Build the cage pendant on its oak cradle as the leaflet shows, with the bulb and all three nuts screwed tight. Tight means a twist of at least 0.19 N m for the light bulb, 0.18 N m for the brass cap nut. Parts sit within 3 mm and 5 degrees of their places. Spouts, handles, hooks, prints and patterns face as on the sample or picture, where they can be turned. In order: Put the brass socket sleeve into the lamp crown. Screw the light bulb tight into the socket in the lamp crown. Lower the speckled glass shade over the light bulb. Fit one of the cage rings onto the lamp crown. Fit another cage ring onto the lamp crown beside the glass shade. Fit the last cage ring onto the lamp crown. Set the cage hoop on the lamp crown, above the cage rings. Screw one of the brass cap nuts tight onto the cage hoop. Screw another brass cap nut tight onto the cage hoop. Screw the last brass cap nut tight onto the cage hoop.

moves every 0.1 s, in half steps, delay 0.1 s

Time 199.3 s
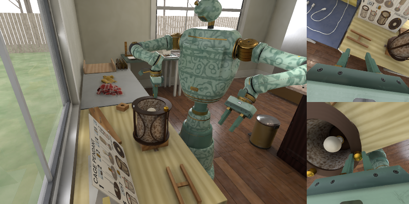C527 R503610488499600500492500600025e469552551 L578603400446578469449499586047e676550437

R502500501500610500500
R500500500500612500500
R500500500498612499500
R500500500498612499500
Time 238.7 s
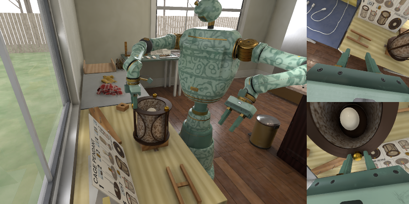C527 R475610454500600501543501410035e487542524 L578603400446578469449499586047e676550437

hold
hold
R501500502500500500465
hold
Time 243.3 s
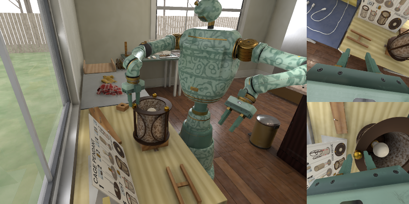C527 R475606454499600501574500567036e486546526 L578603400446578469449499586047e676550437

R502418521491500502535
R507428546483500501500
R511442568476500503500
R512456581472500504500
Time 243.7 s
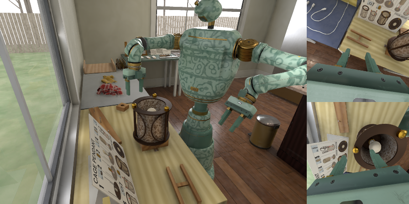C527 R476592461497600492574507567071e478541534 L578604400446578469449499586047e676550437

R512468581472500504500
R510478564477500501500
R508486542485500500500
R504494520494500500500
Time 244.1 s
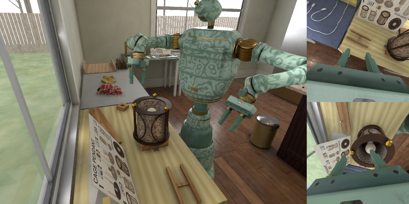C527 R478585475495596473574522564071e466543558 L578603401446578469449499586047e676550437

hold
hold
hold
hold
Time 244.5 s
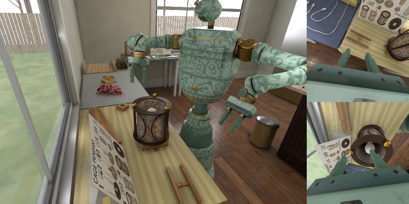C527 R479585476494596471574523564071e465544562 L578603400446578469449499586047e676550437

hold
hold
hold
hold
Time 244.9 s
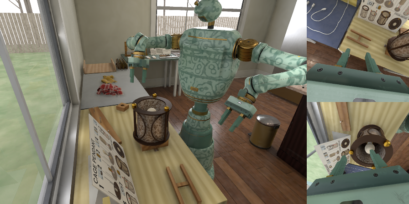C527 R479585476495596472574523564071e465544561 L578603400446578469449499586047e676550437

hold
hold
hold
hold
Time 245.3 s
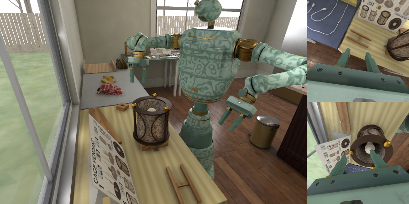C527 R479585476495596472574523564071e465544561 L578603400446578469449499586047e676550437

done
